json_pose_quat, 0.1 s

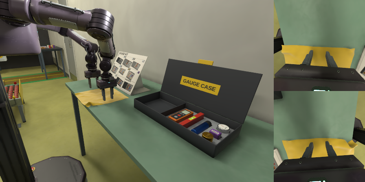R 439 -149 853, 0 0 -100, -100 0 0, 42. L 444 113 857, 0 0 -100, 100 -5 0, 44. Base. Camera 84 -957 1229, 54 76 -36, 81 -58 1
{"right": {"position": [0.439, -0.149, 0.853], "rotation": [0.001, -0.706, 0.708, 0.000], "gripper": 0.042}, "left": {"position": [0.444, 0.113, 0.857], "rotation": [0.001, -0.725, -0.689, 0.001], "gripper": 0.044}, "base": [0.000, 0.000, 0.000]}

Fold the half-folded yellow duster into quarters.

{"right": {"position": [0.438, -0.148, 0.833], "rotation": [-0.001, -0.702, 0.712, 0.001]}, "left": {"position": [0.443, 0.111, 0.835], "rotation": [0.000, -0.716, -0.698, 0.001]}}
